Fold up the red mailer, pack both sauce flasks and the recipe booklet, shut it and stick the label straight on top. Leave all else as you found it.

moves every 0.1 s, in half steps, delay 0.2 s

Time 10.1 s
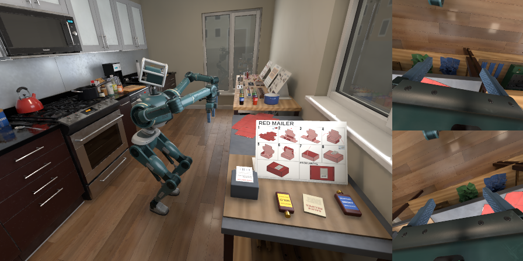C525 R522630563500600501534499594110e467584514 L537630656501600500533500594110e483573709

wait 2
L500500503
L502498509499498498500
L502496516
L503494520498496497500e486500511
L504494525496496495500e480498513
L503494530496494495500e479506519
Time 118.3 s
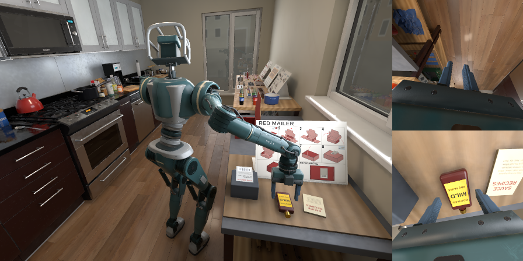C525 R584659397496599483597500477079e521568407 L480623631520591536412500548024e396565625

R500508500
hold
hold
R500498500500500500494
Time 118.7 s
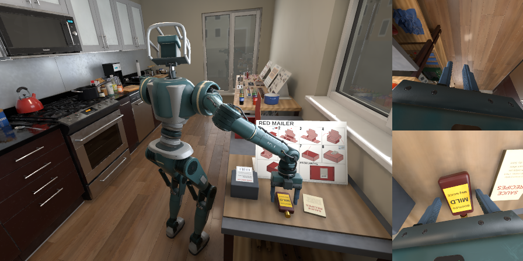C525 R583664397496599483597500477079e525567407 L480623631520591536412500548024e396565625

hold
R500500500500500500494
hold
R500500500500500500494
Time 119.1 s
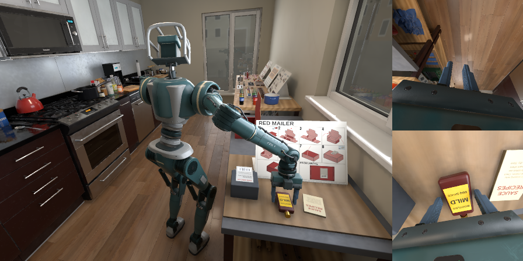C525 R583664397496599483597500477069e525567407 L480623631520591536412500548024e396565625

hold
R500500500500500500494
hold
R500500500500500500494
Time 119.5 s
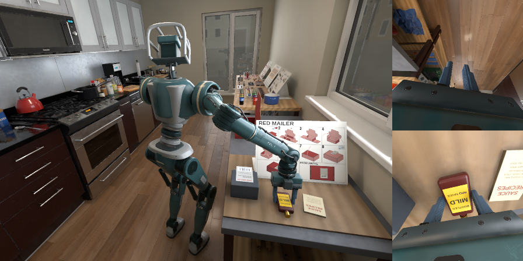C525 R584664397496599484597500477058e525567407 L480623631520591536412500548024e396565625

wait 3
R500496500 L500496500
R500484500e500482500 L500482500e500488500
R500466500e500464500 L500466500e500468500
R500452500e498454501 L500454500e498454501
R500444500e497450500 L500448500e500452500
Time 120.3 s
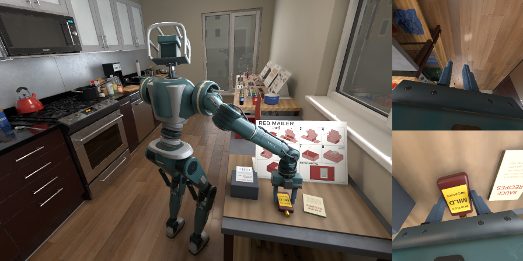C525 R584662397496599484597500477058e525565407 L480622631520591536412500548024e396564625

R500446500e497448500 L500448500e500452500
R498454501e500454500 L500458500e500454500
R500470500e503466500 L500472500e501462502
L500488500
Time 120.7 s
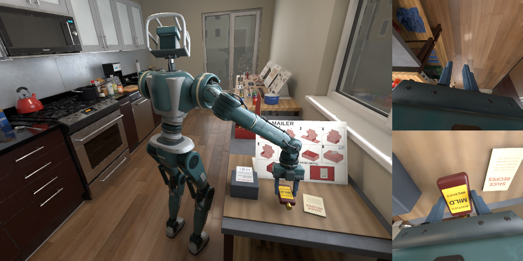C525 R584651397496599484597500477058e524555407 L480611631520591536412500548024e396554625

hold
hold
hold
hold
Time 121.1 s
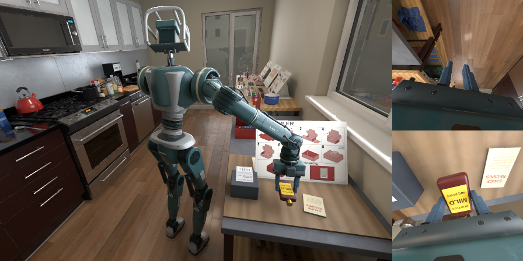C525 R584648397496599484597500477058e525551407 L480608631520591535412500548024e396549625

R524464527508498497500e512470503
R550430555514496492500e516458505
R562416568517494492500
R561418566518494491500
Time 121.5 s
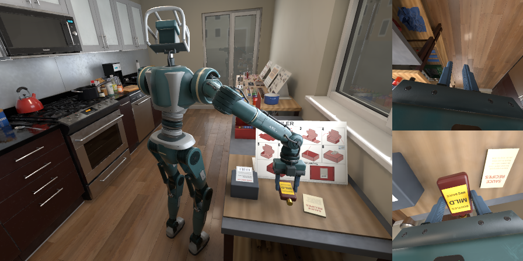C525 R585645398497599486597500477058e525549408 L480607631520591536412500548024e396549625

R560418565518494491500
R560418565518494491500
R560416568518494491500
R558418566518494491500
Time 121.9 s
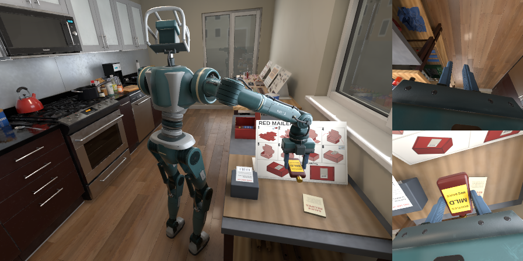C525 R598628413504600498598496481058e528543409 L480607631520591536412500548024e396549625

R557418564518494491500
R555420568518492491500e530506507
R547426575517486492500e535506509
R537432580515482493500e535508509
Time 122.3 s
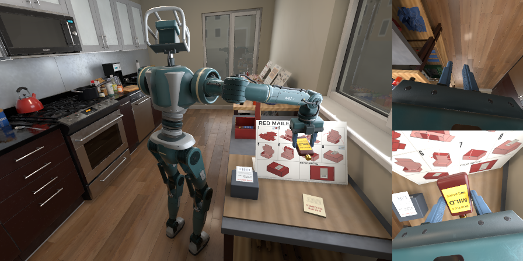C525 R611610427510599512599492485058e533542410 L480607631520591536412500548024e396549625

R526438586511476494500
R518444595509470495500
R507452604509464498500
R496458606507460500500
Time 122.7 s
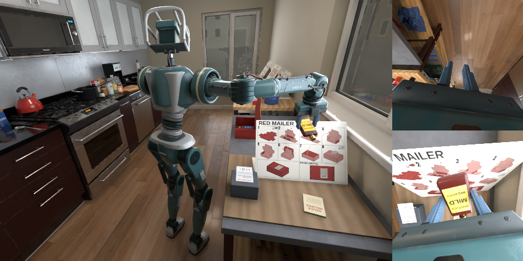C525 R620595443512596524599488497058e541543412 L480607631520591536412500548024e396549625

R490464611504456499500
R484468611502454499500
R477474611502456499500
R473480609499458498500
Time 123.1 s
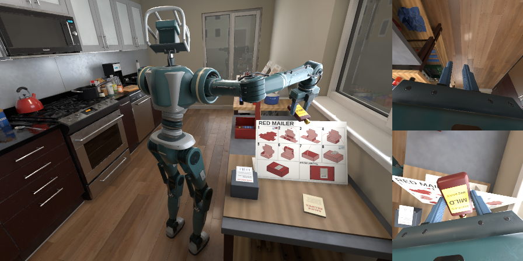C525 R620586466505595531596487525058e551544416 L480607631520591536412500548024e396549625

R467488604493462498500e559516540
R460496602490466497500
R452504598488470497500
R446512594484474495500
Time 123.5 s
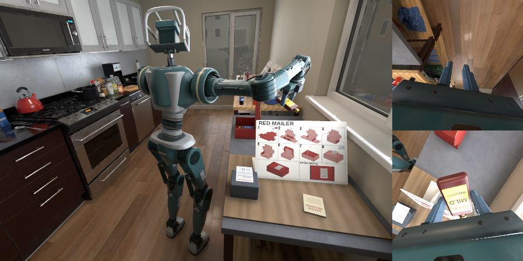C525 R614582489496596529583487554058e563546424 L480607631520591536412500548024e396549625

R442518592482476493500
R438522593480478493500
R436524590480478493500
R437524589480478493500
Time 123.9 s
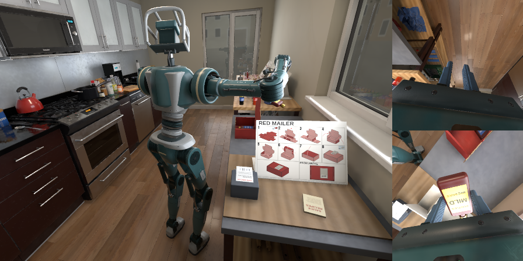C525 R603585509495599516570492571058e575549435 L480607631520591536412500548024e396549625

R442526588480480493500e554528613
R446530587482480493500
R453538584484480492500
R461548578487480493500e519520604
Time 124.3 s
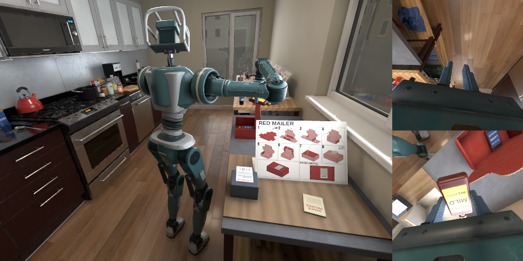C525 R590590528499600500558501582058e588557457 L480607631520591536412500548024e396549625

R474554571492484493500e509518584
R485558562495486494500e503522566
R491568557498486494500e498526557
R497574555501486494500
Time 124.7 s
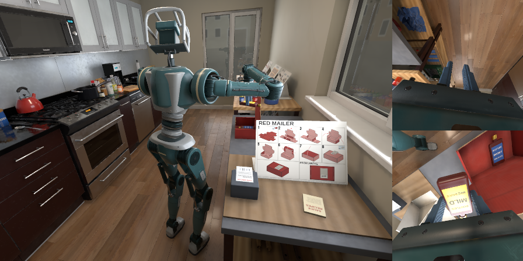C525 R582600545506599490546506589058e592561479 L480607631520591536412500548024e396549625

R504578555504488495500
R507580552504488495500
R509582551504488495500
R509582551505488494500
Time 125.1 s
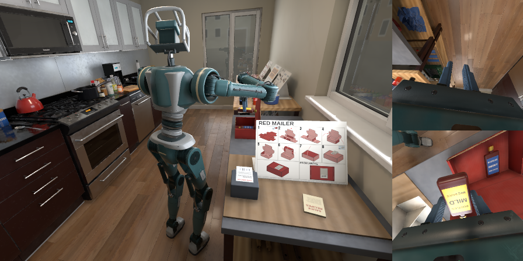C525 R582616557511599490537505593058e591567490 L480607631520591536412500548024e396549625

R509584551505488494500
R508578547504488495500
R506546531
R503514510502498499500
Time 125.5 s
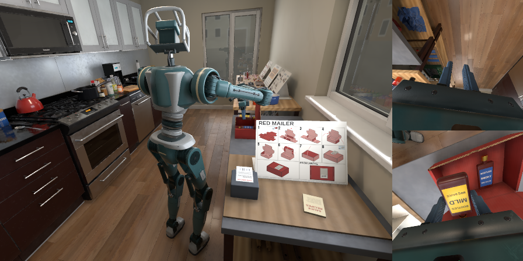C525 R583634568515599494529501596058e588575498 L480607631520591536412500548024e396549625

hold
hold
R512518496e502498499
R521538494
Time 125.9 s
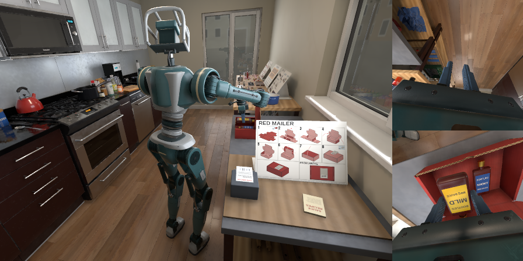C525 R584640572517598496526500597058e587578501 L480607631520591536412500548024e396549625

R516556495
R506564498
R500568500500498497500
R500566500
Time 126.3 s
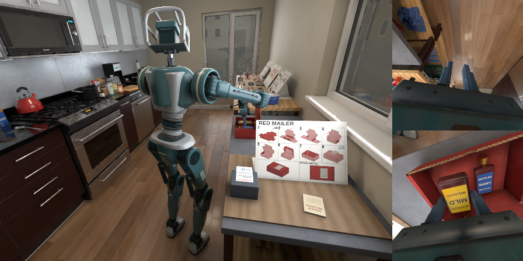C525 R587647571516599495526500597058e587580501 L480607631520591536412500548024e396549625

R500554500500500500500
R500540500
R500528500
R500522500
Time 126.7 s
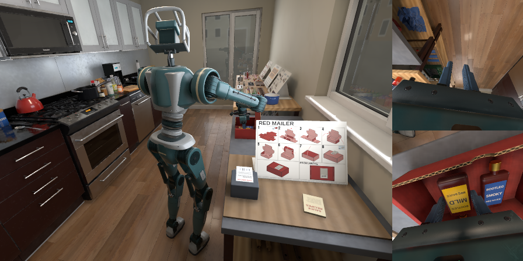C525 R587661571517598495525500597058e584586502 L480607631520591536412500548024e396549625

R500512500
hold
hold
R500500500
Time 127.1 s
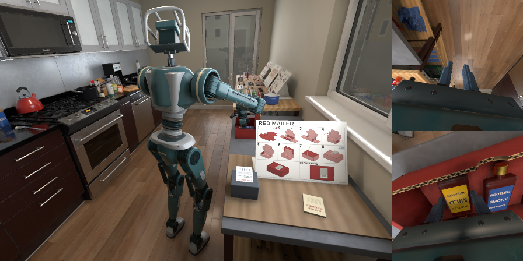C525 R587666571517598496525500597058e582588503 L480607631520591536412500548024e396549625

hold
hold
hold
R500500500500500500510
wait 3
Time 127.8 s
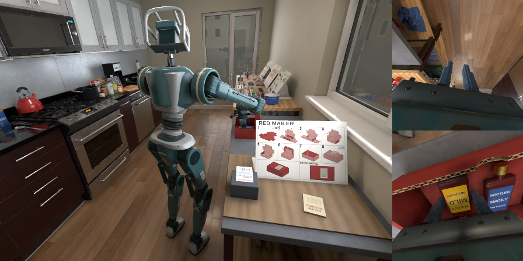C525 R587666571517598495525500597065e583588503 L480607631520591536412500548024e396549625

R500498500
R500472500
R499438498
R500416500
R499412498500500500503
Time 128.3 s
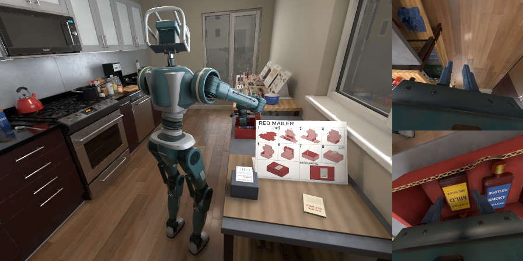C525 R587662571517598496525500597068e583587503 L480607631520591536412500548024e396549625

R500410493497502500500
R498412481496506498512e517458489
R494410462494514495500
R491410439487520493511
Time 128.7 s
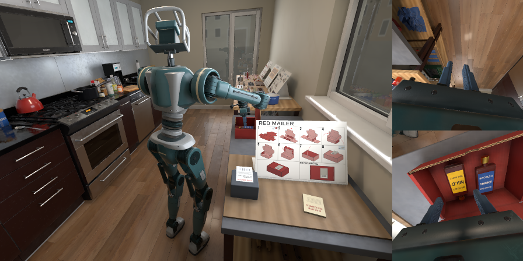C525 R587643570518598495526501597075e587580500 L480607631520591536412500548024e396549625

R491412423487524493500
R497414417487526493505e515458458
R502422410490528493500e516444445
R508432408494526495500e512442433
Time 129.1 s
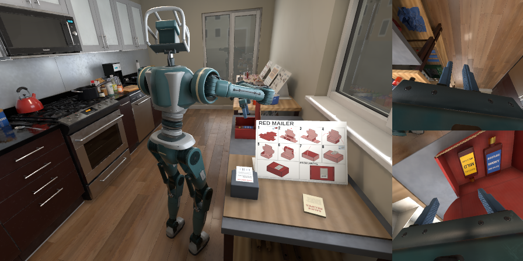C525 R585623557522596485540505591094e590572494 L480607631520591535412500548024e396549625

R514444406498524497500
R518450403500524500500
R524456400503526500500
R529460397506526501500
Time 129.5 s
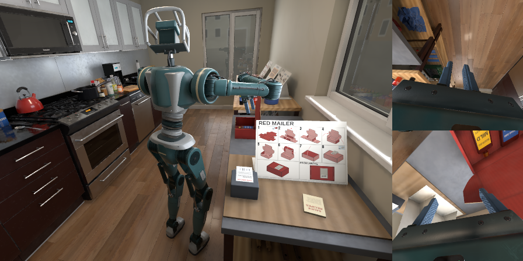C525 R587609537522595477556507582095e592561480 L480607631520591535412501548024e396549625

R529460394507524500500
R531460393507524500500
R531460396506524498500
R531460396504524499500
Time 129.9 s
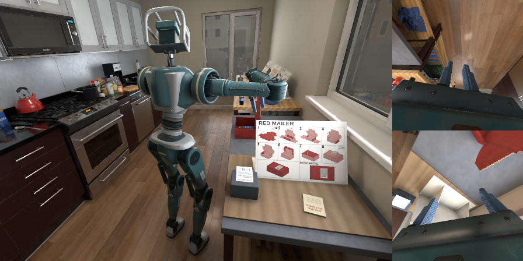C525 R593600515518596479571503571095e587556456 L480607631520591535412501548024e396549625

R529464397506522501500
R527468398507522500500
R526474399506524498500
R524482400505526496500
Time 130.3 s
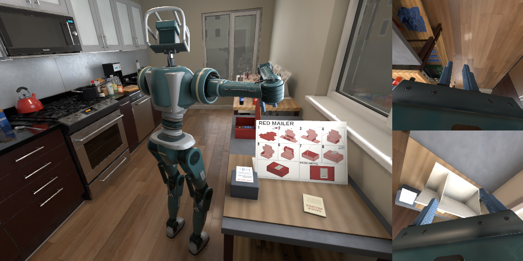C525 R599592493514597481582499558095e575551435 L480607631520591535412501548024e396549625

R525496395504528495500e422468444
R523510386504530495500e414464448
R521526380502534493500e419478457
R517542384502534493500
